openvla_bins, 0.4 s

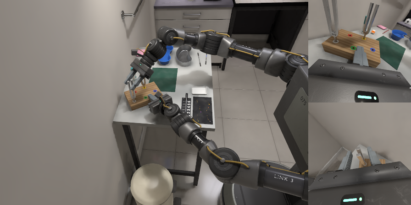R -116 -85 991, -61 79 11, -60 -55 59, 46. L -18 -30 1075, -52 -40 76, 83 -45 33, 0. Camera 804, -8 -69 -72

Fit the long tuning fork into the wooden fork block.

128 128 128 128 128 128 0 128 128 128 128 128 128 0
